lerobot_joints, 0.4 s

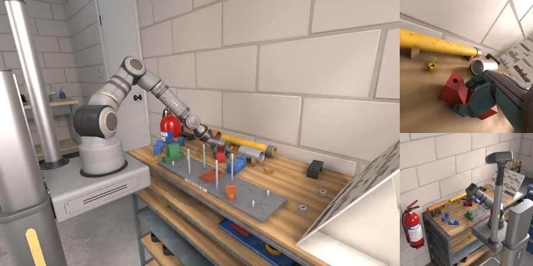R joints -36 49 -43 111 31 -1 43, 549 -76 26, 24 10 -97, 55 -83 5, 32, tips 13 16 104, 18 60 105, 3 63 106. Torso joints 575. Base. Camera -130 -712 411, 63 72 -28, 75 -66 -4
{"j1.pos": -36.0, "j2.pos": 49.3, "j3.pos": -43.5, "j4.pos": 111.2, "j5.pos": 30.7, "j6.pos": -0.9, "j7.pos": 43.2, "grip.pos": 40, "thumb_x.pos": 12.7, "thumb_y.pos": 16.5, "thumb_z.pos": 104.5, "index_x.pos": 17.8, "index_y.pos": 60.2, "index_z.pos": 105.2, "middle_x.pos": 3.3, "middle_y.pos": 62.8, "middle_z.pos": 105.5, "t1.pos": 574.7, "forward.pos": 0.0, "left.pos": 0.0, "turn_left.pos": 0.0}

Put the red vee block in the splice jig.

{"j1.pos": -38.1, "j2.pos": 47.0, "j3.pos": -46.4, "j4.pos": 112.0, "j5.pos": 30.3, "j6.pos": 1.3, "j7.pos": 42.7, "grip.pos": 21, "thumb_x.pos": 14.8, "thumb_y.pos": 39.2, "thumb_z.pos": 97.9, "index_x.pos": 17.5, "index_y.pos": 44.1, "index_z.pos": 101.0, "middle_x.pos": 3.2, "middle_y.pos": 51.6, "middle_z.pos": 102.4, "t1.pos": 574.8, "forward.pos": 0.0, "left.pos": 0.0, "turn_left.pos": 0.0}
